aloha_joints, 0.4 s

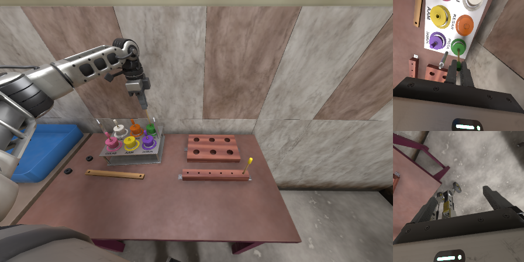R joints 106 101 -94 129 -85 101 -132, 270 -400 1053, 0 0 -100, -34 -94 0, 110. L joints 87 52 -78 70 -95 97 -49, 529 377 1038, 1 -1 -100, 92 39 1, 10. Torso joints 463. Base. Camera 120 23 1342, 70 21 -68, 28 -96 0
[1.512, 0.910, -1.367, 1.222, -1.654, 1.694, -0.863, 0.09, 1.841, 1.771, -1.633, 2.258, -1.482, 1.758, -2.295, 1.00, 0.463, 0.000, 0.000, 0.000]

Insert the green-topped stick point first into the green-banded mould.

[1.388, 0.908, -1.390, 1.215, -1.683, 1.553, -0.869, 0.00, 1.841, 1.771, -1.633, 2.258, -1.482, 1.758, -2.296, 1.00, 0.463, 0.000, 0.000, 0.000]
